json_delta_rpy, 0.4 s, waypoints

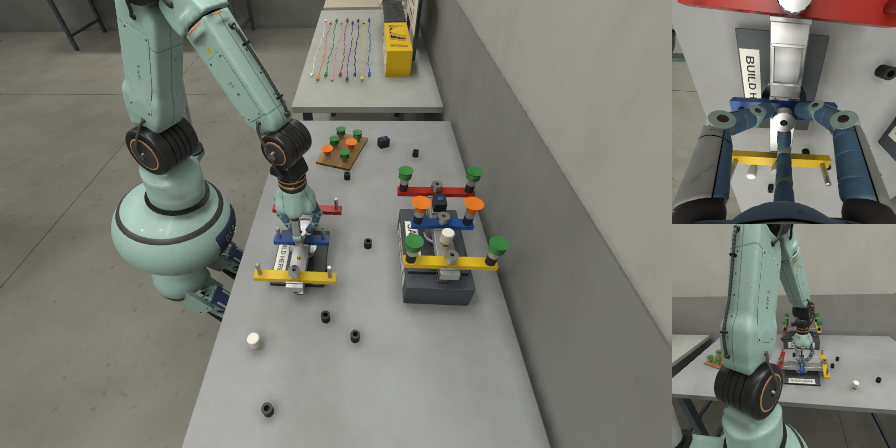R 301 -123 102, 0 0 -100, 90 -43 0, 29, tips 0 -22 147, 20 11 146, -19 11 146. Base. Camera 451 -675 723, -8 68 -73, 100 8 -3

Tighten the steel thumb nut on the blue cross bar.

{"arm": {"position": {"x": -0.1, "y": -0.1, "z": 0.7}, "rotation": {"roll": 0.0, "pitch": -0.1, "yaw": 53.7}, "thumb": {"thumb_x": 0.0, "thumb_y": 0.4, "thumb_z": -0.1}, "index": {"index_x": -0.6, "index_y": -0.6, "index_z": -0.1}, "middle": {"middle_x": -0.1, "middle_y": 0.0, "middle_z": 0.0}}, "base": {"forward": -0.3, "left": 0.0, "turn_left": 0.0}}
